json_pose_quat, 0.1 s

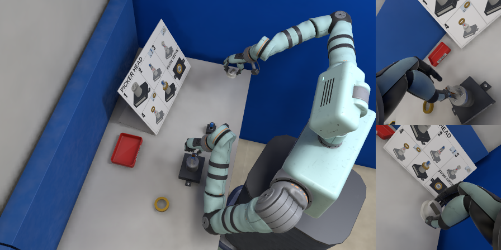R 448 -275 217, 0 0 -100, 99 17 0, 31, tips 13 18 104, 18 62 105, 3 60 105. L 392 104 160, 0 1 -100, -94 -35 0, 13, tips 13 -21 104, 13 -57 105, 5 -37 63. Base. Camera 117 615 1397, 25 -42 -87, -83 -56 3
{"right": {"position": [0.448, -0.275, 0.217], "rotation": [0.001, 0.645, 0.765, 0.001], "gripper": 0.031, "thumb": [0.013, 0.018, 0.104], "index": [0.018, 0.062, 0.105], "middle": [0.003, 0.060, 0.105]}, "left": {"position": [0.392, 0.104, 0.160], "rotation": [0.002, -0.821, 0.571, 0.004], "gripper": 0.013, "thumb": [0.013, -0.021, 0.104], "index": [0.013, -0.057, 0.105], "middle": [0.005, -0.037, 0.063]}, "base": [0.000, 0.000, 0.000]}

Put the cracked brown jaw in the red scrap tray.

{"right": {"position": [0.450, -0.277, 0.219], "rotation": [0.002, 0.646, 0.763, 0.000], "gripper": 0.016, "thumb": [0.014, 0.036, 0.100], "index": [0.017, 0.050, 0.103], "middle": [0.004, 0.055, 0.104]}, "left": {"position": [0.393, 0.103, 0.137], "rotation": [0.003, -0.821, 0.570, 0.001], "thumb": [0.013, -0.020, 0.104]}}
